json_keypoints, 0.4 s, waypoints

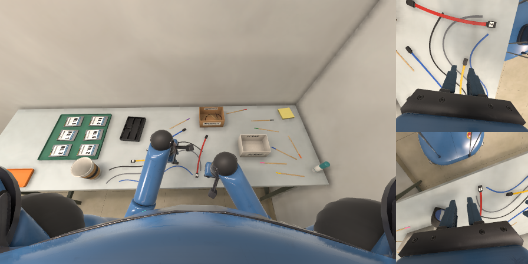R 295 -62 897, 12 9 -99, 11 99 10, 26. L 381 117 891, 14 -5 -99, -98 16 -14, 27. Base. Camera 98 1 1596, 51 1 -86, 2 -100 0
{"right": {"points": [281.1, -72.2, 1015.5, 292.8, -84.8, 894.5, 297.9, -39.2, 899.0]}, "left": {"points": [364.4, 122.9, 1009.8, 358.2, 120.7, 887.7, 403.7, 113.5, 894.4]}, "base": [0.0, 0.0, 0.000]}

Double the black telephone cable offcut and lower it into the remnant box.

{"right": {"points": [281.3, -72.2, 1015.5, 293.1, -84.6, 894.5, 298.1, -39.1, 899.1]}, "left": {"points": [384.4, 127.9, 935.3, 362.4, 132.4, 815.2, 407.9, 122.1, 815.5]}, "base": [-0.2, 0.1, 0.000]}
